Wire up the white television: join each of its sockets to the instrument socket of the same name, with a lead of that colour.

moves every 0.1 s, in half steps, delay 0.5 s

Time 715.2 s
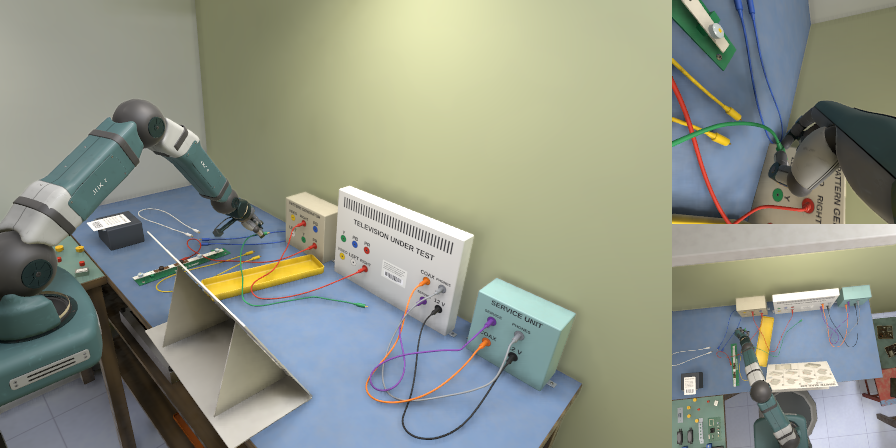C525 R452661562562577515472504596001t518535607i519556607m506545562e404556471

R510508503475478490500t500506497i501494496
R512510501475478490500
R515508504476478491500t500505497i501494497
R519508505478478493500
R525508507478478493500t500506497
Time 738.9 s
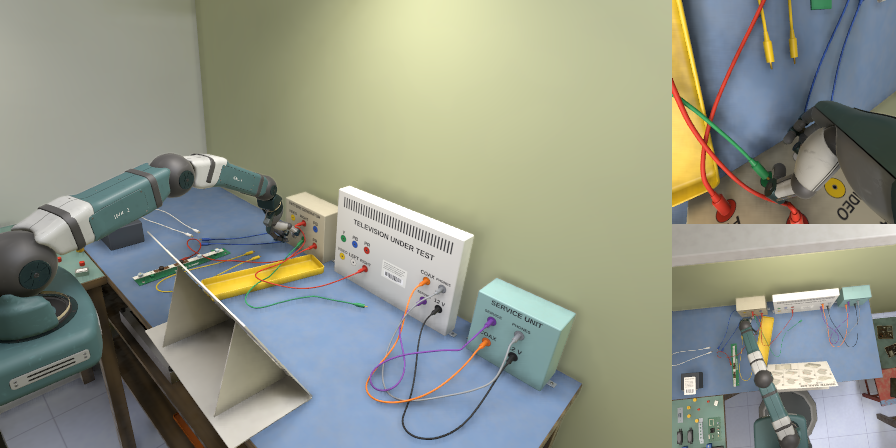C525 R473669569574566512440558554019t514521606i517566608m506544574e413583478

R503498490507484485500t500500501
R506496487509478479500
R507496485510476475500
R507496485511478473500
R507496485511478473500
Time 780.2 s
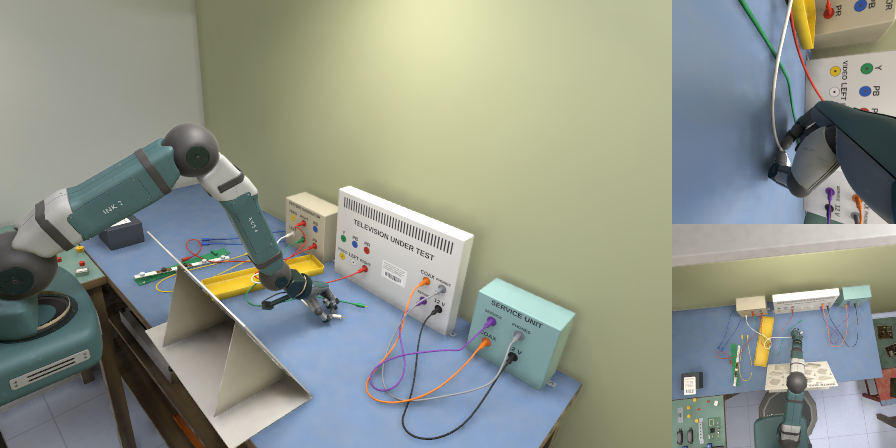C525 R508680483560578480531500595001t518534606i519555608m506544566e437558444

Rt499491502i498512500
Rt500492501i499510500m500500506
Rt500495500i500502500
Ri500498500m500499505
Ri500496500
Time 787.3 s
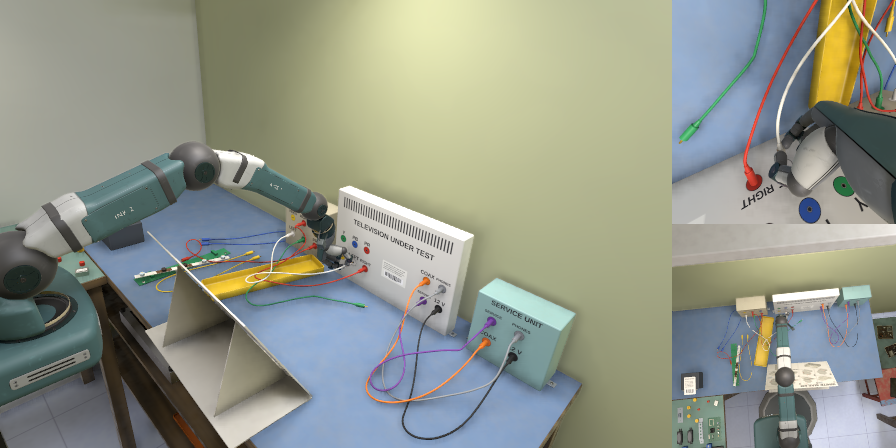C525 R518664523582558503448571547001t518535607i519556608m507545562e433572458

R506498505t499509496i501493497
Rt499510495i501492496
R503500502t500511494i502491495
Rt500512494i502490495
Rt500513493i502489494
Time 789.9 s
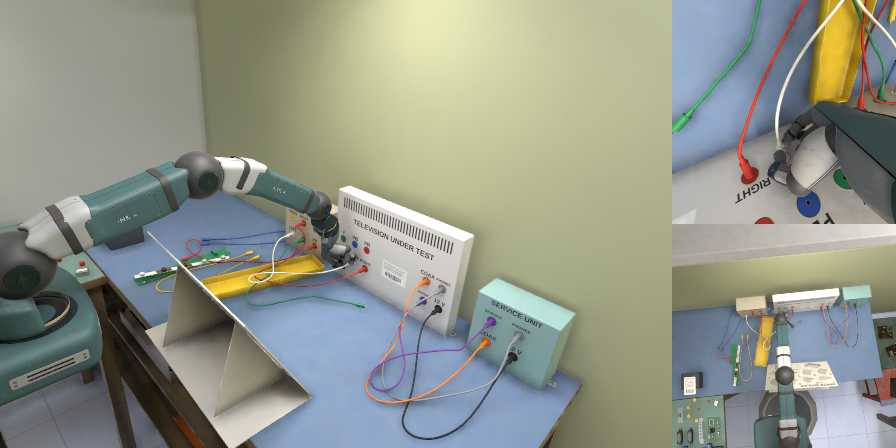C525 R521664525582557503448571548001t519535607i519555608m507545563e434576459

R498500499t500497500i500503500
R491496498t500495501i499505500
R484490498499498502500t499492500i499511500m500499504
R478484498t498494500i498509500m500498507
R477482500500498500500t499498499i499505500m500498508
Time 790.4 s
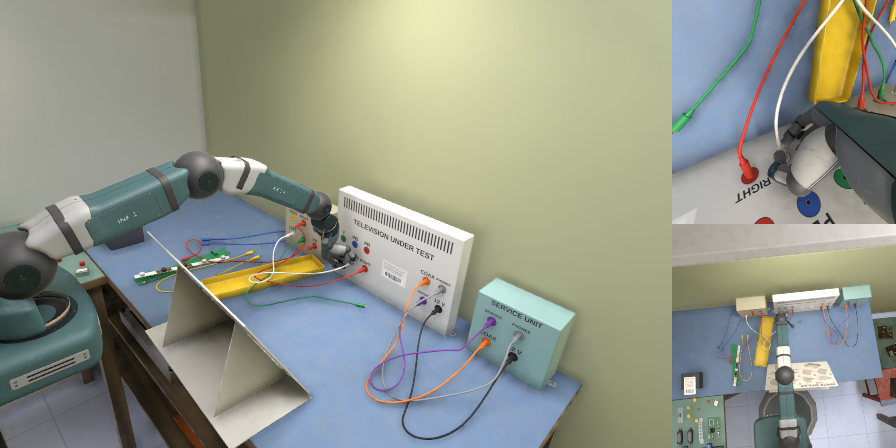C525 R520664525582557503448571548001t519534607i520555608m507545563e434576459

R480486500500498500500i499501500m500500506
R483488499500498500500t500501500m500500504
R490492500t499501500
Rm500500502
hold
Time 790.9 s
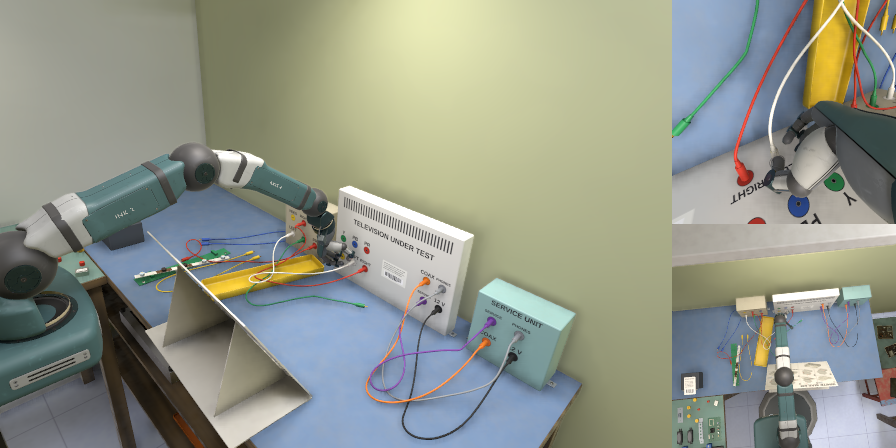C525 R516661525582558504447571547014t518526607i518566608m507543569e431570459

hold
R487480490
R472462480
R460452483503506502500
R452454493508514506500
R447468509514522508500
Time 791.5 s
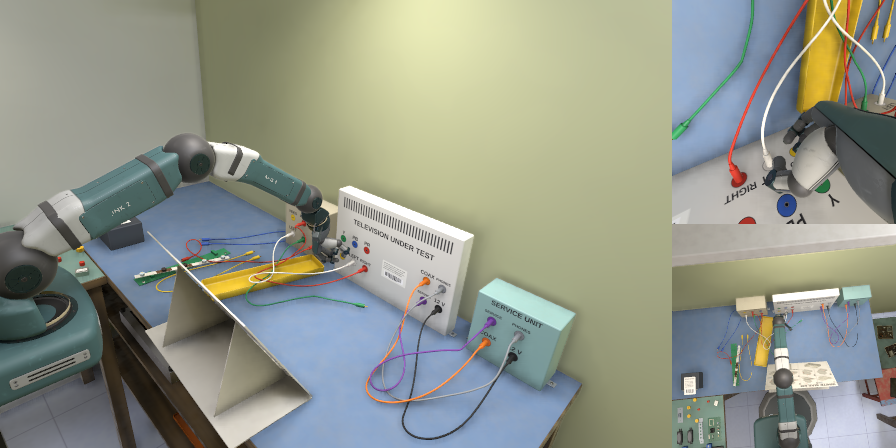C525 R514660525582558505447571546012t517528607i517566608m507543574e430567458

R443480521517526511500
R440484524517530514500
R439484526519530515500
R439484526520530513500
R436488529519528515500
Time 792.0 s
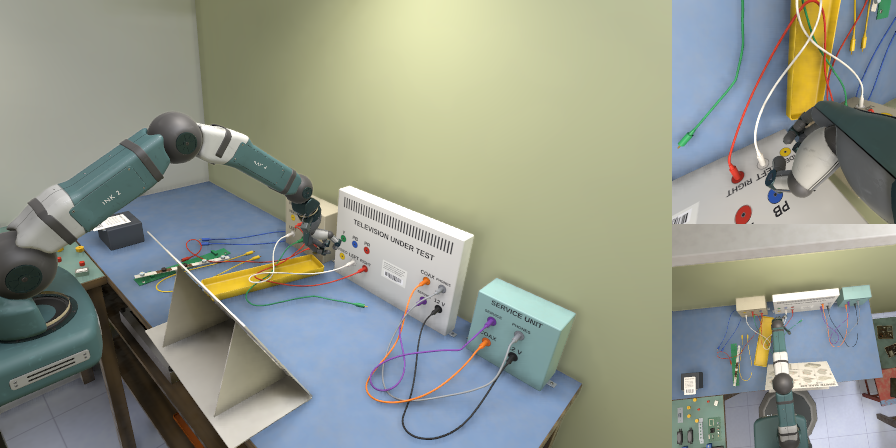C525 R504649522580559502449568553012t517528607i517566608m507543574e423552455

R432496535517524514500
R424502542517520514500
R415510550516514512500
R408516555514510511500
R407520556513510513500
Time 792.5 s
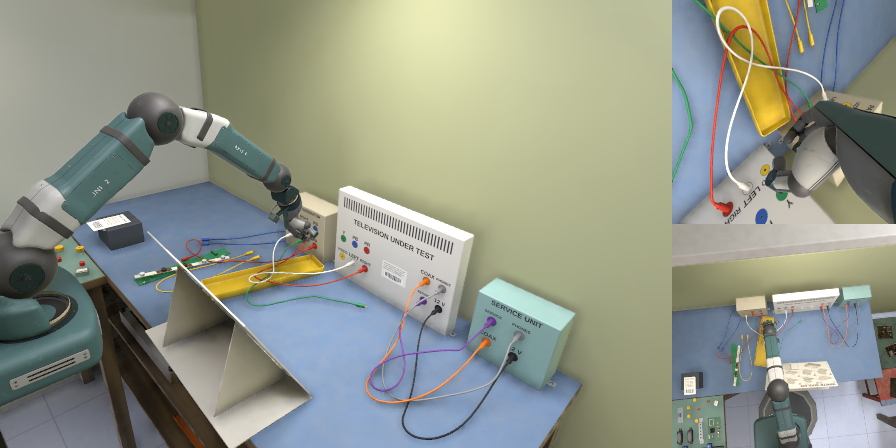C525 R488645528572569492460550577012t517528607i517566608m507543574e415546456

R406520558514510514500
R407520556513512516500
R409518553512514517500
R417514547512518520500
R424512542514522521500
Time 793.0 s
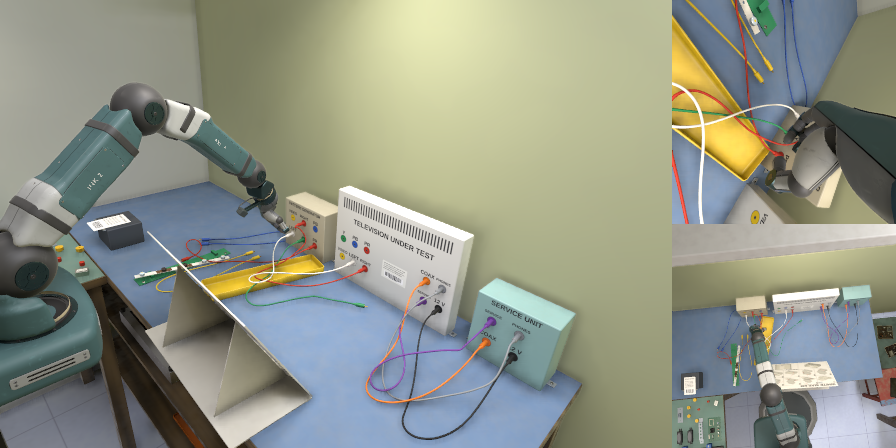C525 R465648541561579493468534588012t517528607i517566608m507543574e406544460

R426512539513524523500
R429512535511526524500
R429510535510526526500
R429510535510526526500
R430514534510526526500
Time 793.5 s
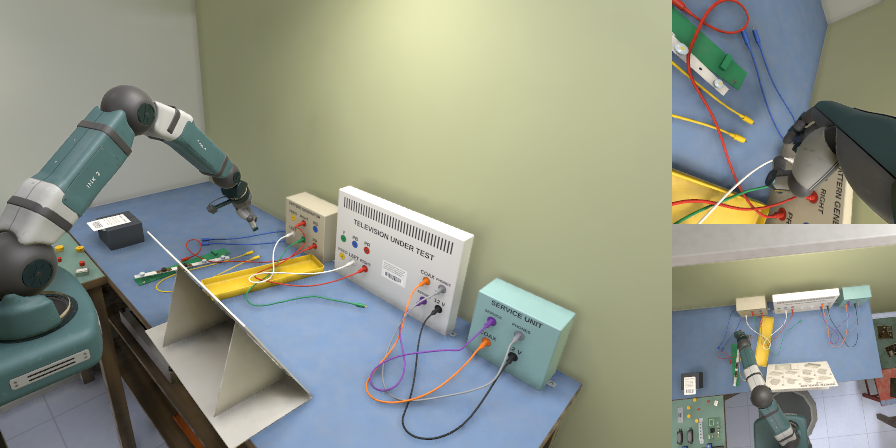C525 R442653555546588495477517596012t517528607i517566608m507543574e399547467

R433520534509526525500
R438538530507522523500
R449560526505518519500
R462574519504514514500
R474572513505510509500
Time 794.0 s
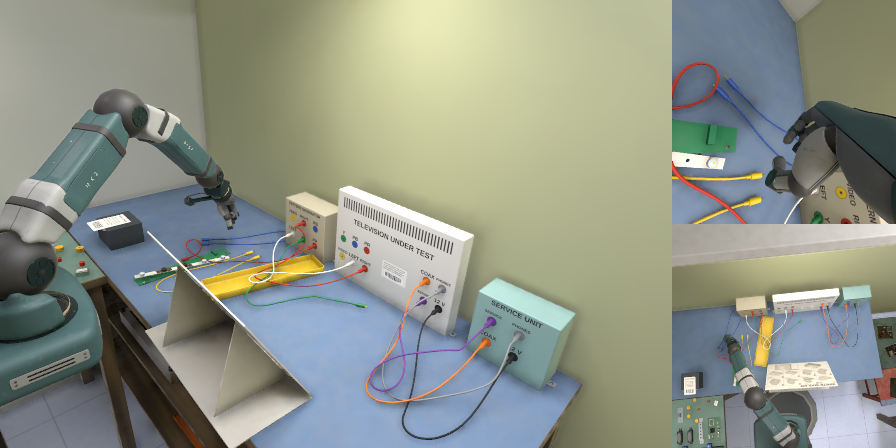C525 R422657565523597496498504600012t517528607i517566608m507543574e393550471

R485546506
R494514501
R498500499500500500500
hold
hold
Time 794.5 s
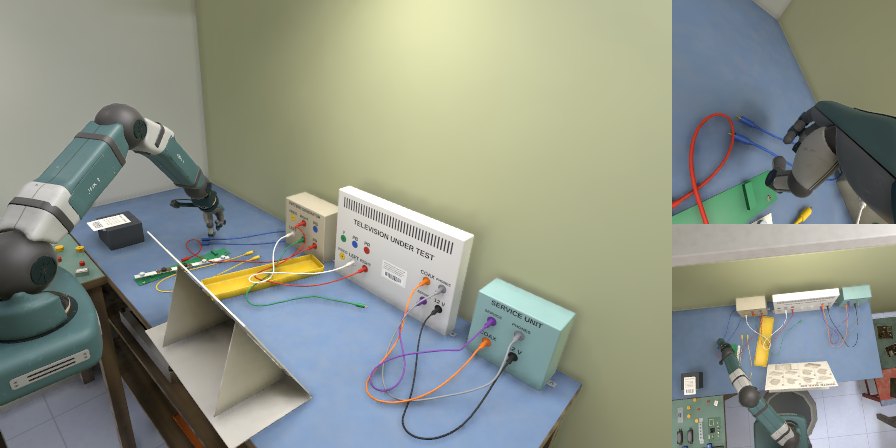C525 R408671571505600498516501599012t517528607i517566608m507543574e390562479

hold
Rt500503499i500497499m500500499
Rt500501500i500499500m499500500
Rt500503499i500497499m500500499
R500500500t500499500i500500501m500500501
R496506505499492494500t500502499i500497499m500500499
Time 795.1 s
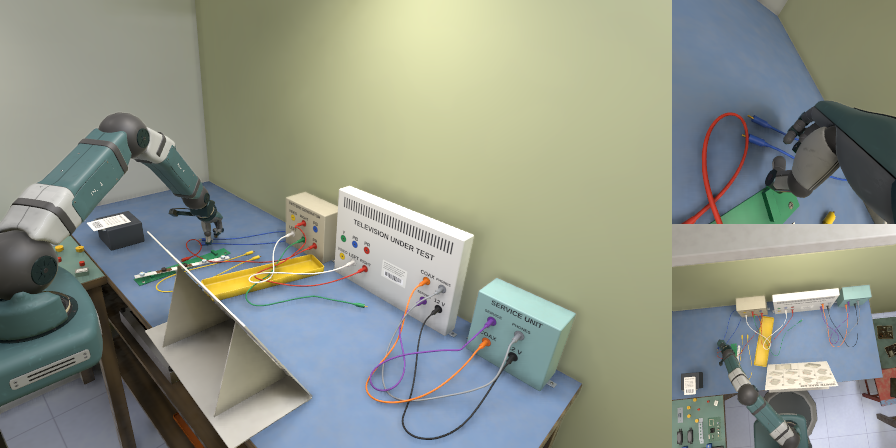C525 R406675572503600499517500599011t517529606i518565607m507543574e389563480

R493512509499484489500t500499500i500500501m500500501
R491518511499486492500t500500501
R492520507499490494500i500501500
R493520502500494497500
R490516500501496498500
R484510498
R481504495500496500500
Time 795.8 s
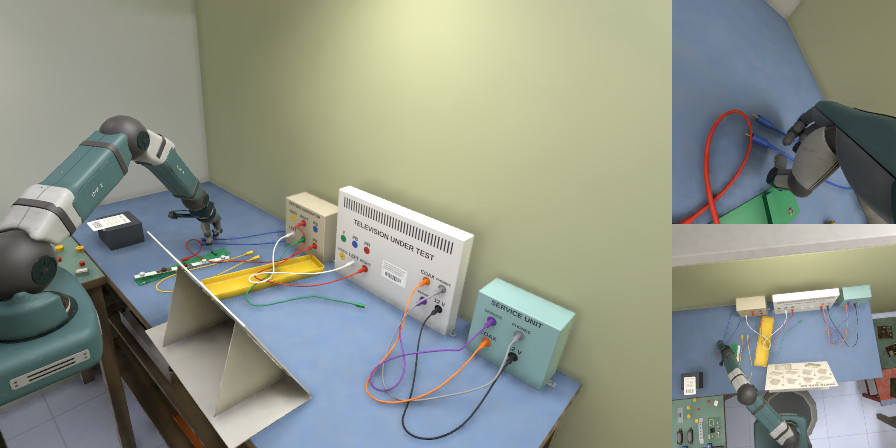C525 R405677574509600499509500600009t517530606i518564608m506543574e389565481

R481502495
R482502496500498500500
R488500499500498500500
hold
hold
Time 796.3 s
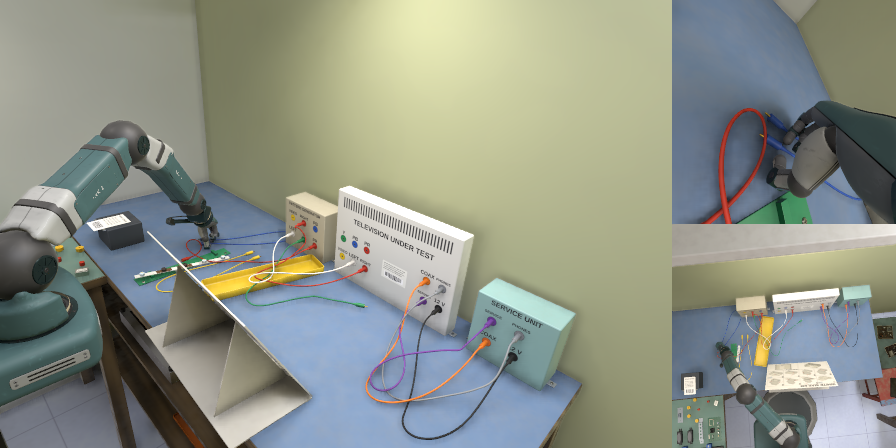C525 R402681574511599500504500600009t517530607i518564608m506543575e387567482

hold
hold
R499498502t500505500i500495501
R499498504i500495500
R501498506i501495500
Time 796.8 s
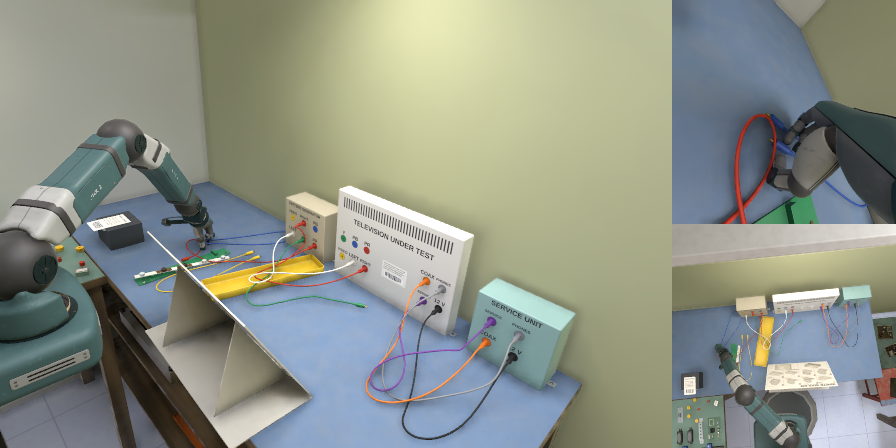C525 R400681573511599500503500600009t517530607i518564607m506543575e386567482

R501500506i501494500
R499500504
R499500504t500497500i500495500
Rt501500499i500498499m500500499
R500502500499502502500m500500498
R500500500499510507500i500499499m500500497
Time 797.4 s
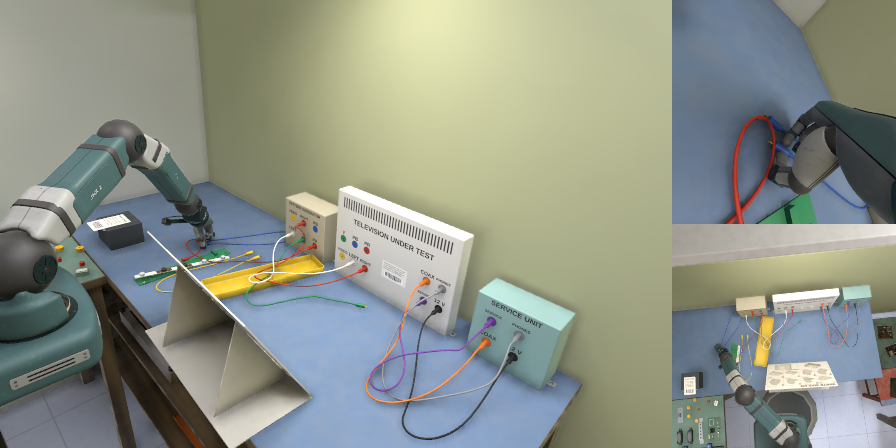C525 R399681574511599500503500600002t517534607i518559608m506543575e386568482

R502500501503518512500t500502499
R502500504503524515500i500498499m500500498
R502500504502526520500
R502500501504528521500t500501500
R502500501507530521500
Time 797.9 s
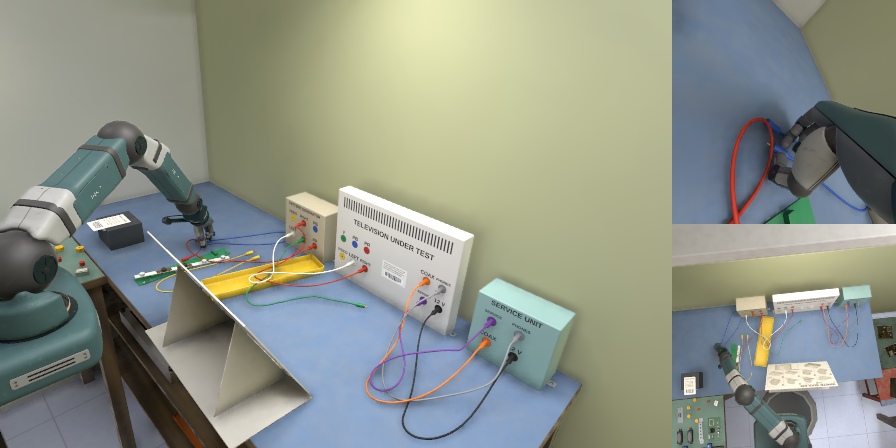C525 R399681575509600499505500600001t518534606i519556608m506543573e386568482

R503500502507530521500
R503502502508528519500
R503502502509528520500
R503502500509528520500
R503502502512526520500
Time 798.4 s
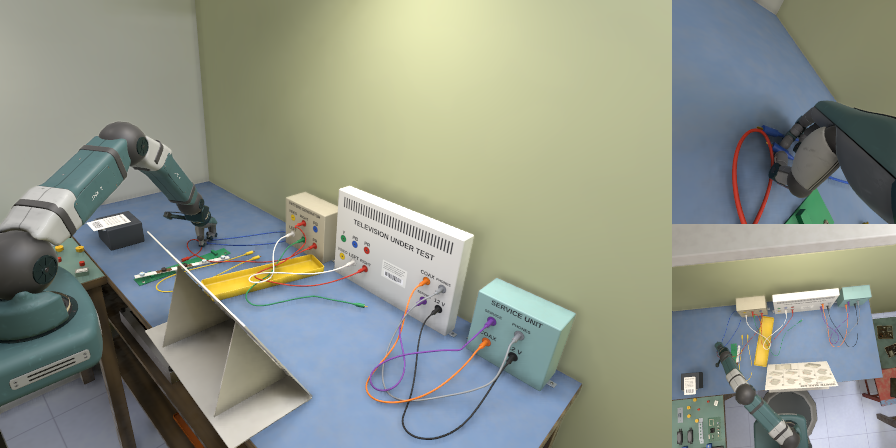C525 R399681576492600502528500596000t518534606i519556608m507543571e387568482

R503502502514526518500
R503502502515526520500
R503502502517524521500
R502502501518524519500
R503502502518522519500
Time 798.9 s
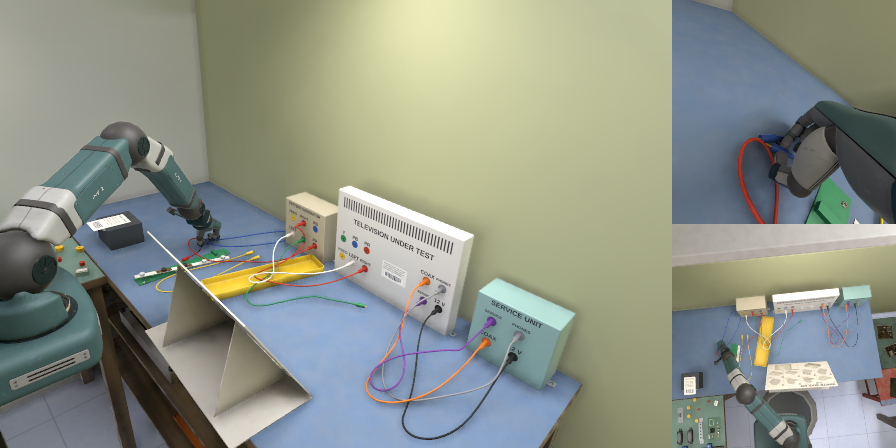C525 R399681577475596515553500585000t518534606i519555608m507543571e388568482

R503502502518520516500
R502504501516516515500
R502506501
R502506501503502502500
R500506500
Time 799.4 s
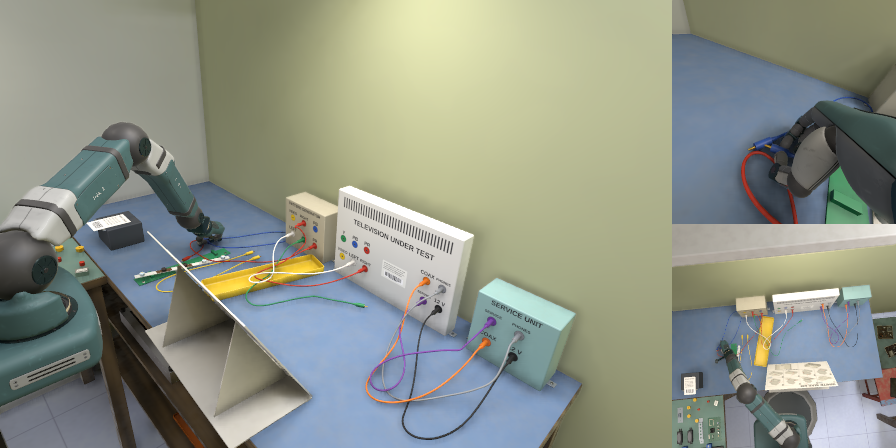C525 R399681578464586536571500570000t518534606i519555608m507543571e389569482

hold
hold
hold
hold
Rt500504498i501496498
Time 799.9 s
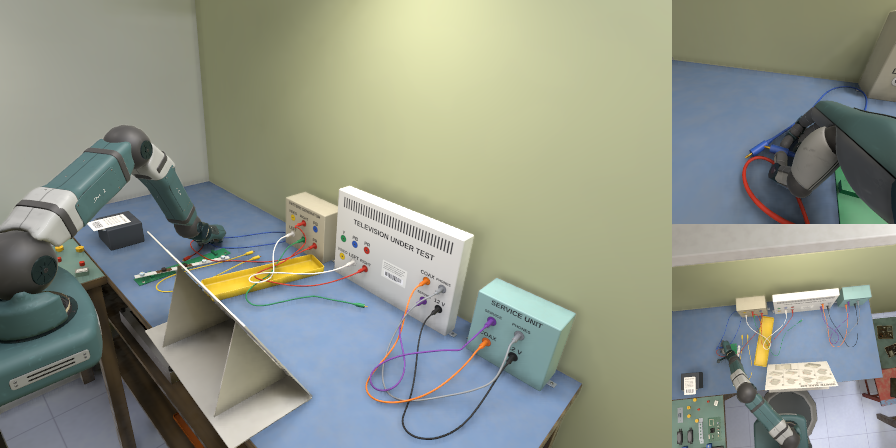C525 R399681579461579548578500563000t518534606i519555608m507543571e389570483

Rt500508496i501492496m500500498
Rt501512494i502489494m500500497
Rm500500497
Rm500500497
R500502500i500489493m500500497
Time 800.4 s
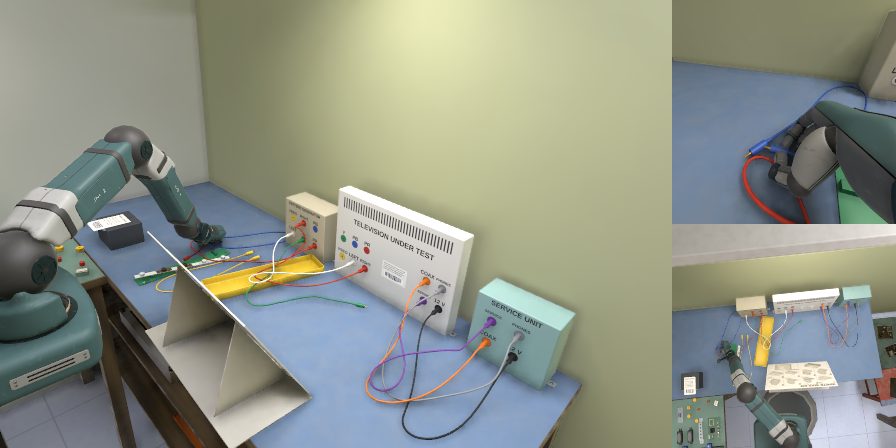C525 R399681579461579548578500563000t518534606i519555608m507543571e389570483

R500490500i499489493m500500497
R500474500500500500500
R503452500500502503500t501512494m500501498
R508438499499506507500
R514436498496514515500
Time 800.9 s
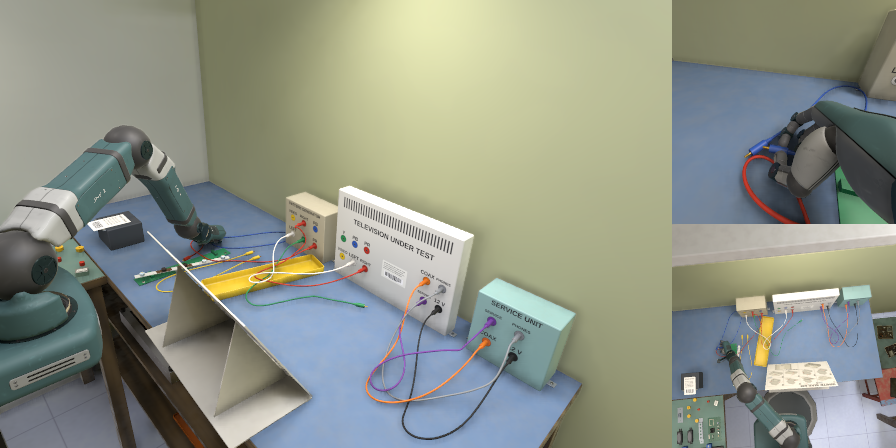C525 R399681579461579548578500563000t518534606i522555608m507543567e389570483

R518440499494520521500
R523442500494522523500
R524442499497524523500
R527444495496526525500
R529446492496526525500
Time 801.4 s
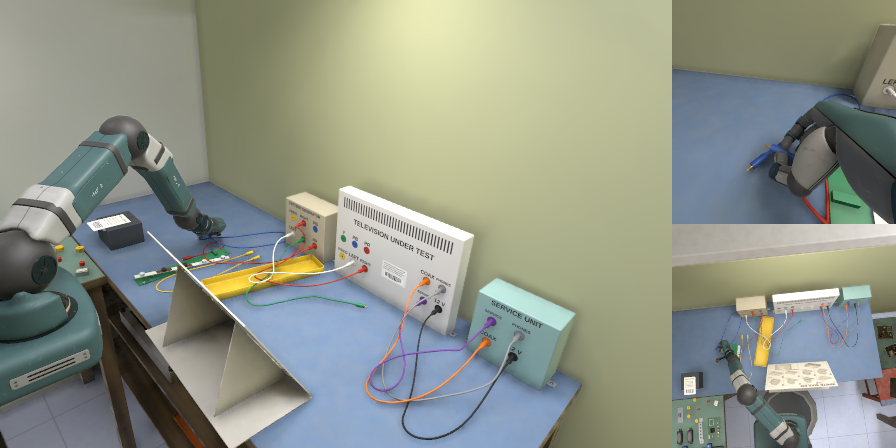C525 R400670579460577549580504560000t518535606i519555608m507544563e389561479

R539454483495528522500
R551462471497528520500
R557468463498530519500
R562472460496530518500
R565474457496530518500
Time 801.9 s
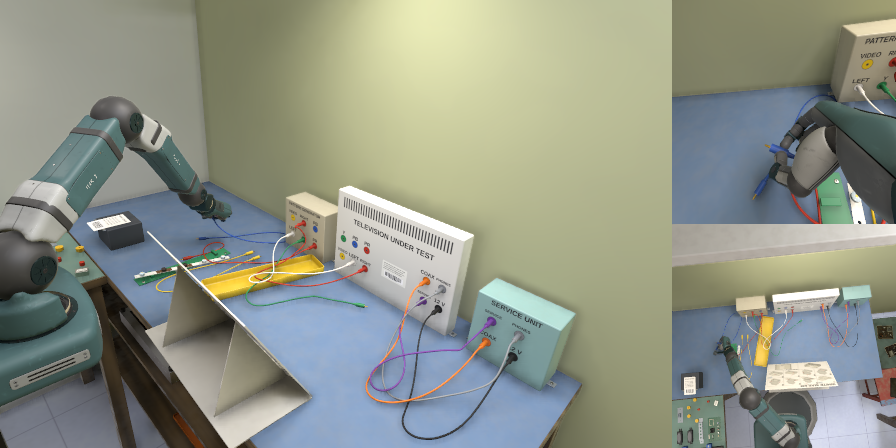C525 R407654578455570556588525540000t518535606i519555608m507544563e390551472

R565474457496530518500
R565476457498532519500
R565478460499532517500
R568486462498530516500
R570498463498532516500
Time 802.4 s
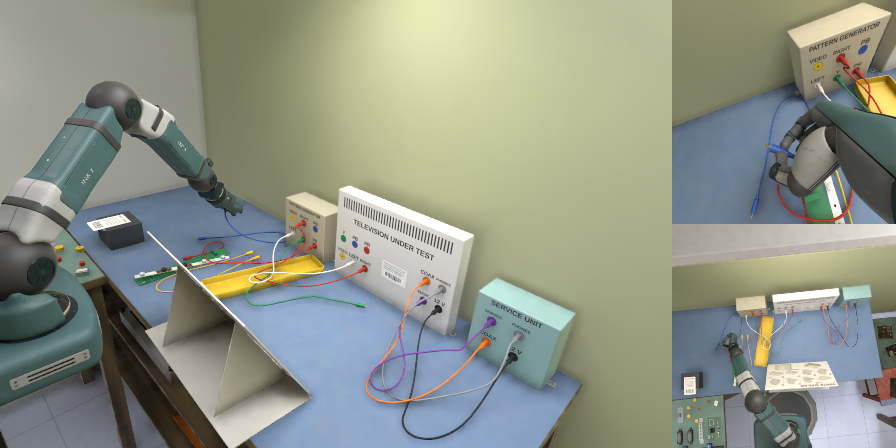C525 R421644570459563566589543514000t518535606i519555608m507544563e394543465

R573512466500532516500
R578520470500532516500
R579524471499532514500
R579526471499532514500
R578524470502532514500
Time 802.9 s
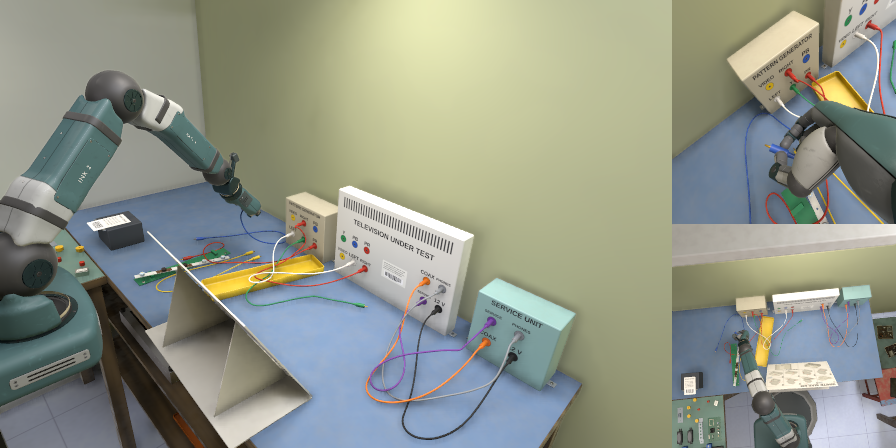C525 R439639560471558576581557488000t518535606i519555608m507544563e400539458

R578524470502532514500
R577526474500530513500
R575528483501528511500
R564530502501520508500
R552530518500510503500
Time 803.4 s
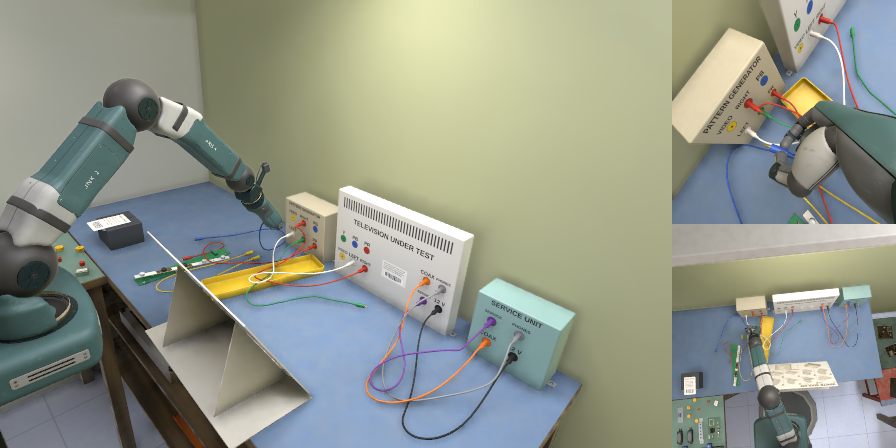C525 R460645552487555582565568465000t518535606i519555608m507544563e409544459

R540526524500504500500
R528516522
R514506511
hold
R501500498
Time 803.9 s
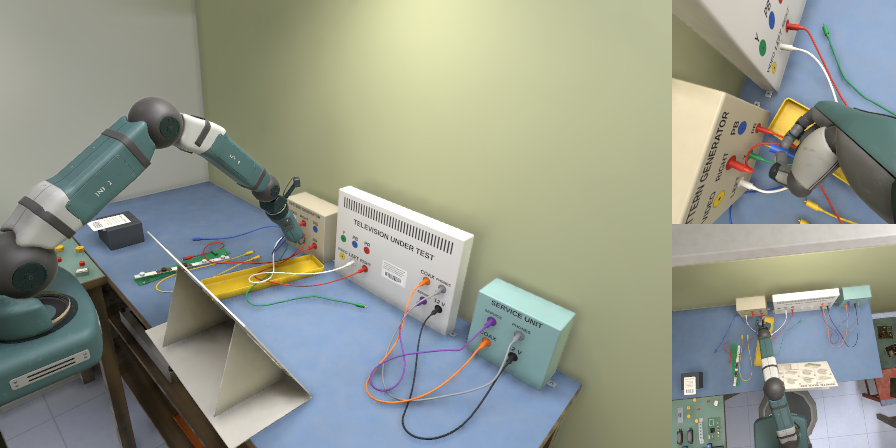C525 R479652549501554584547574452000t518535606i519555608m507544563e418555462

hold
hold
hold
hold
hold
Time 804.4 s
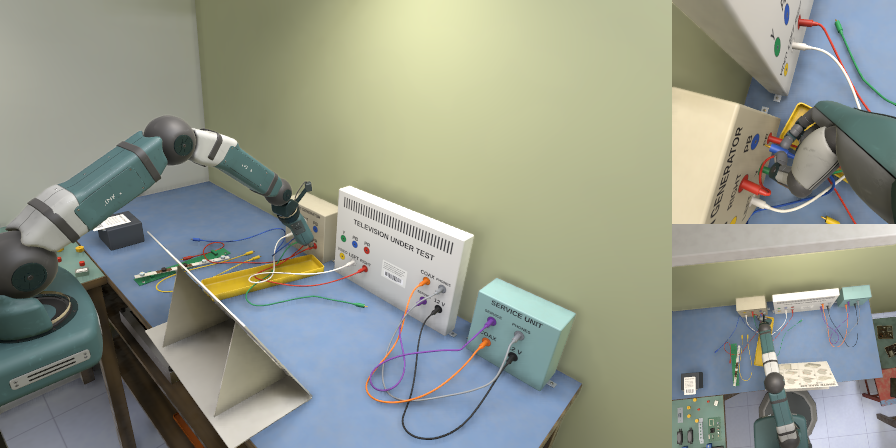C525 R484655553502554584547574451000t518535606i519555608m507544563e420560463

R503496502502498497500
R508494506504496495500
R509494505505496494500
R509496505505496494500
R506500505
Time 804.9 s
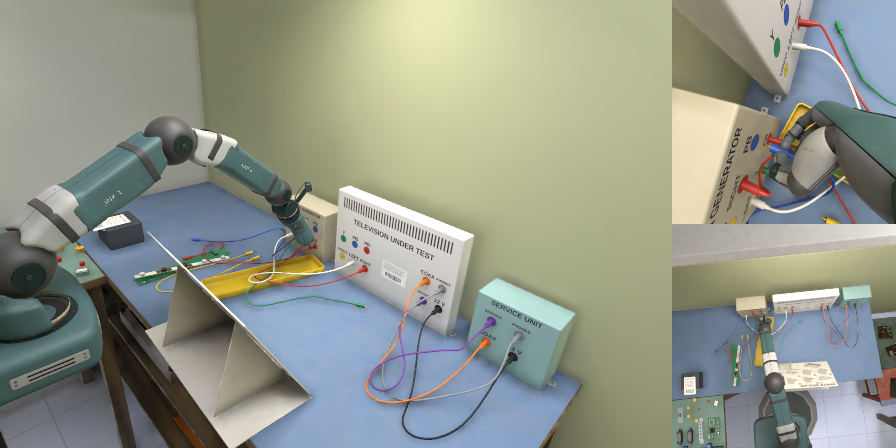C525 R484655553502554584547574451000t518535606i519555608m507544563e420560463

R505506504
R503508505500500500500
R503508505
R502506504
R502506504
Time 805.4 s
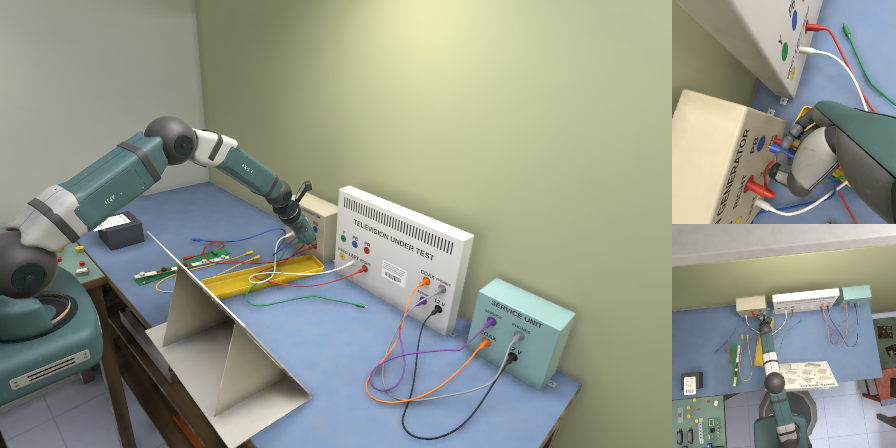C525 R486654554502551586552573455000t518535606i519555608m507544563e420560463

R502508504
R502506504
R505502504495498503500
R505498504488496506500
R506492502484496510500
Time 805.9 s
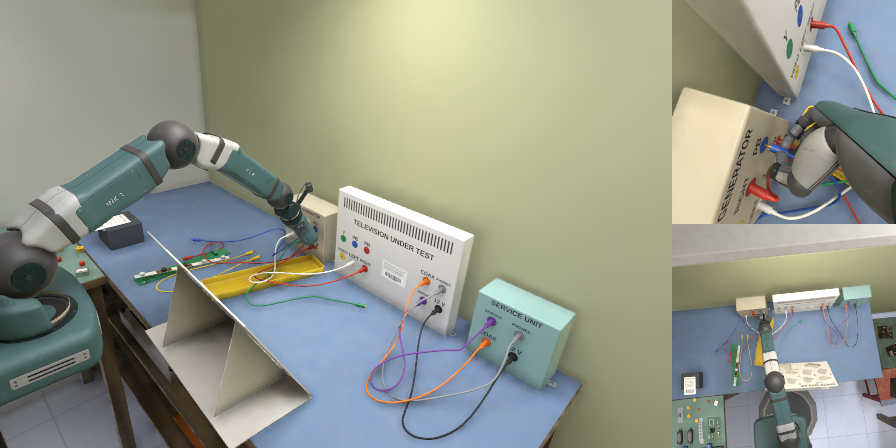C525 R487656555502551586552573455000t518535606i519555608m507544563e421562464

R508490503481496511500
R509490505481494511500
R509490505483494512500
R506492505489498507500
hold
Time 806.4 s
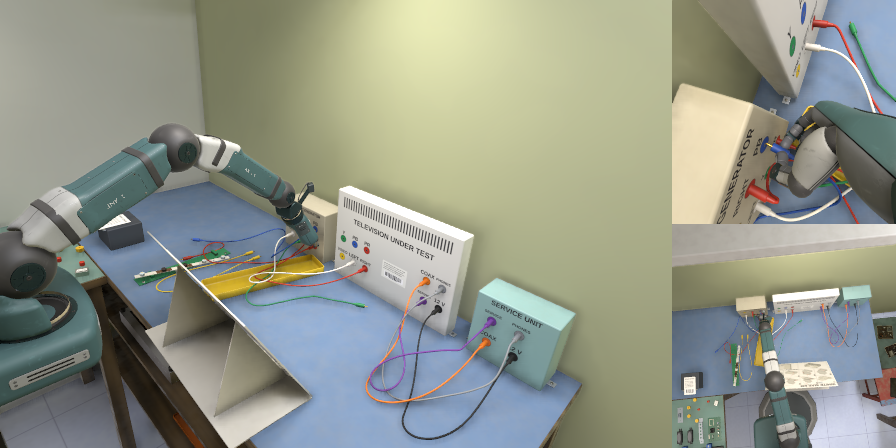C525 R487657556499556583551572452000t517535606i519555608m507544563e422565465

hold
hold
hold
hold
R500498500502498497500
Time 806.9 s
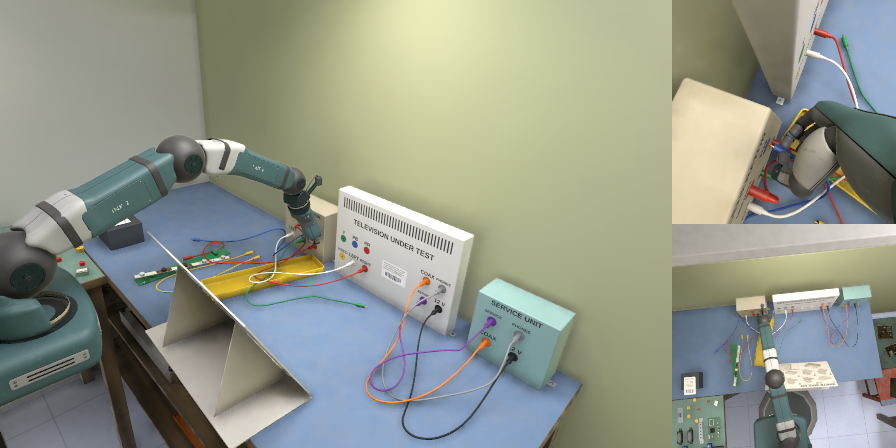C525 R487655555491566574547569444000t516536605i519555608m507544563e423570467

R494500495505494494500
R487502490507492491500
R486502489509490489500
R492500491506494492500
Rt503511495m500501499
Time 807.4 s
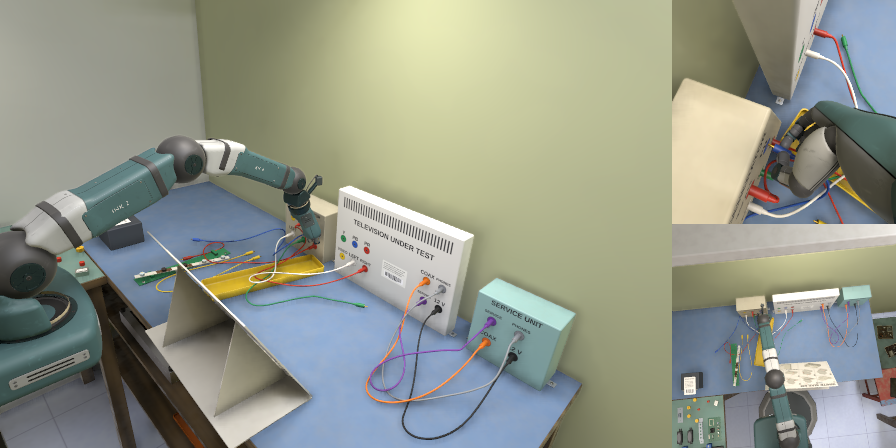C525 R487655555491566575548569445000t516536605i519555608m507544563e423569466

hold
hold
hold
R502496501497496500500
R503494502496494499500
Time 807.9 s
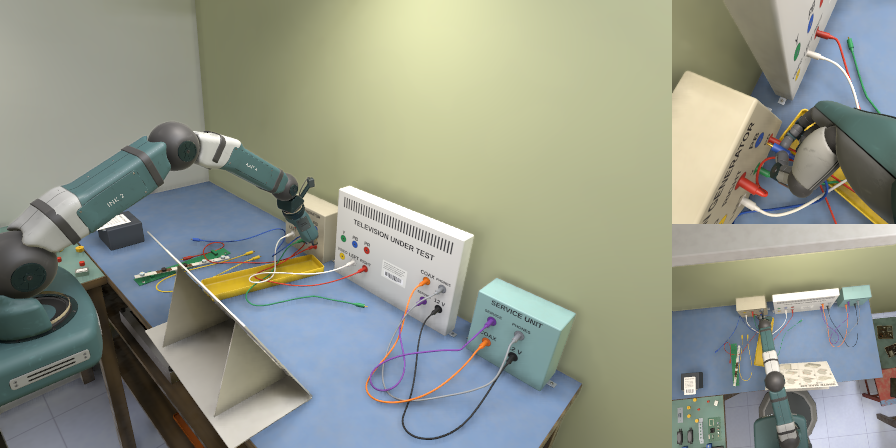C525 R485655553492562578555568452000t517536606i519555608m507545563e421563464

R505494504496494499500
R503494502494496501500
R505500504497498500500
R505506504
R502508504
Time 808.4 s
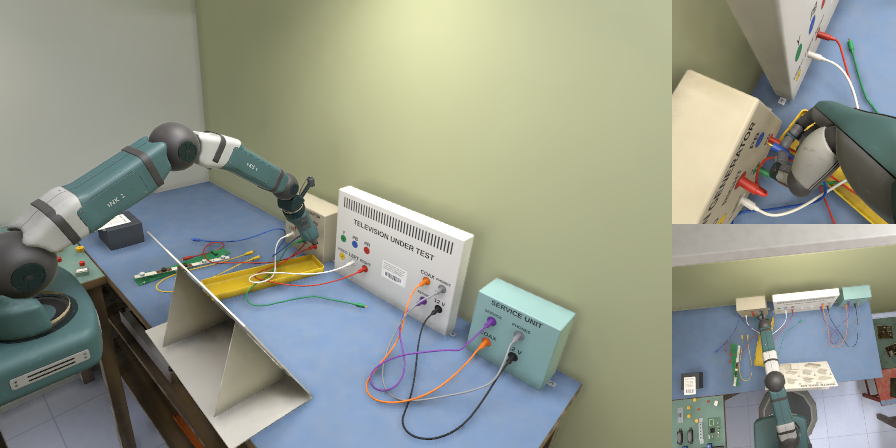C525 R485655554490563577557567452000t518536606i519555608m507545562e421563464

R502508504
R502506504
R503506502
R503506502
R503506502
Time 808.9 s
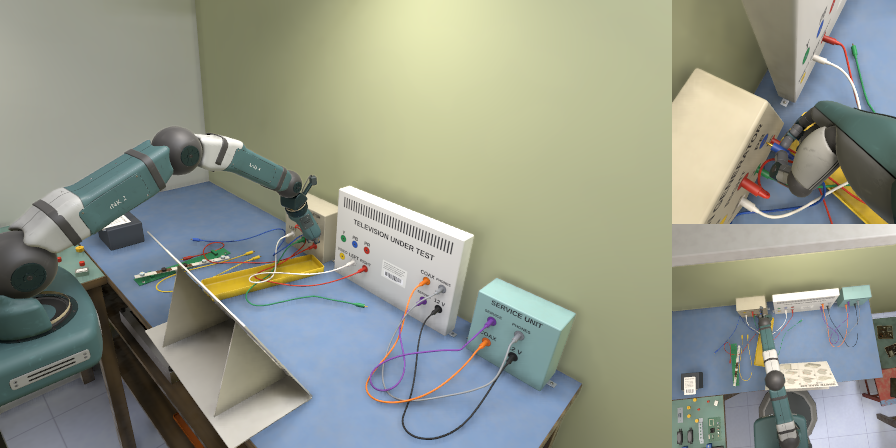C525 R486655554488565575557566452000t518536606i519555608m507545562e422566465

R503502502495498503500
R503496502491498505500
R505492504488498509500
R505490504484498510500
R506490505484496510500i503488492
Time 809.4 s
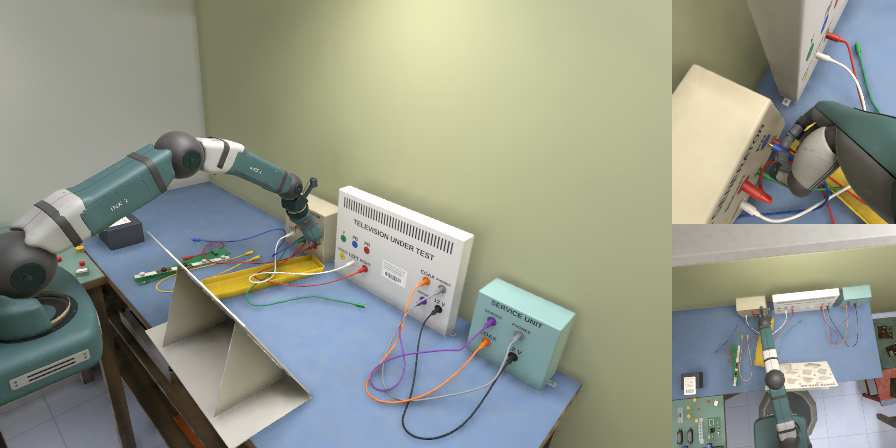C525 R487657555488565575557566452000t518536606i519555608m507545562e423568466

R505490504487496510500
hold
hold
R503498502500500500500
hold
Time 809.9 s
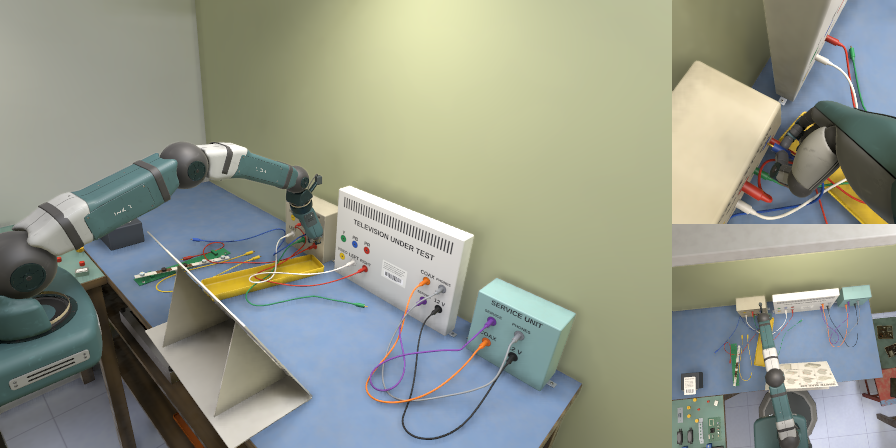C525 R487656555480572566553565445000t517536606i519555608m507545562e425576468

hold
hold
hold
hold
hold
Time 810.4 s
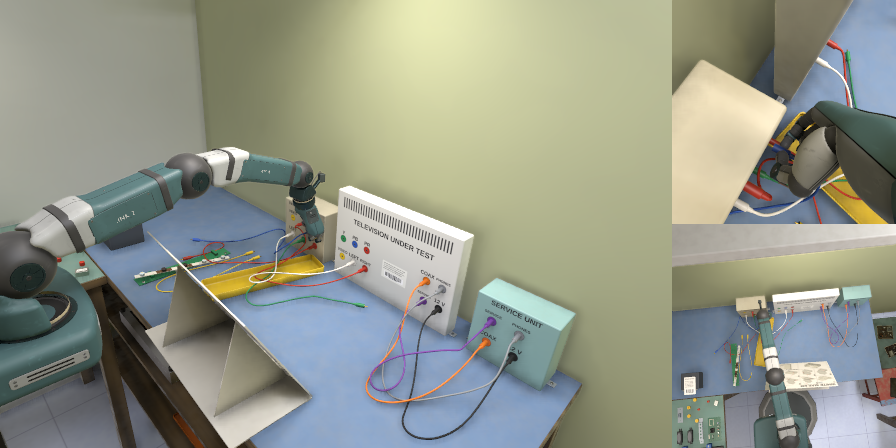C525 R487655555478574564552564444000t517536606i519555608m507545562e425580469

Rt504510496
hold
hold
hold
hold
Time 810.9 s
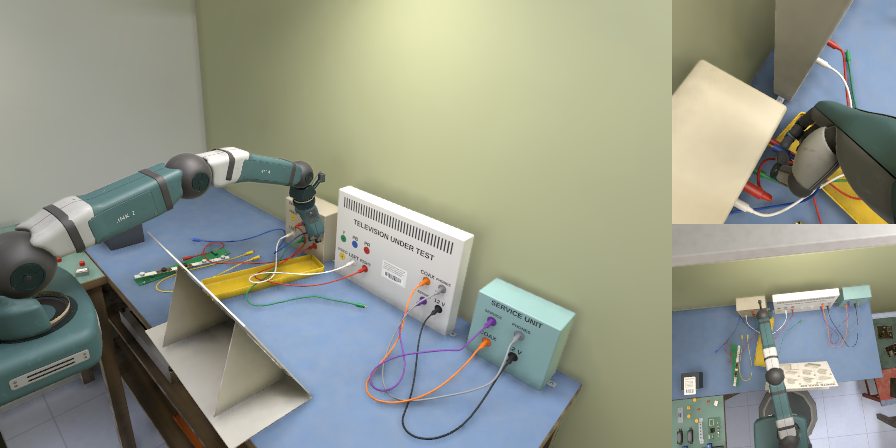C525 R487655555478574564552564444000t517536606i519555608m507545562e425580469

hold
hold
hold
hold
hold
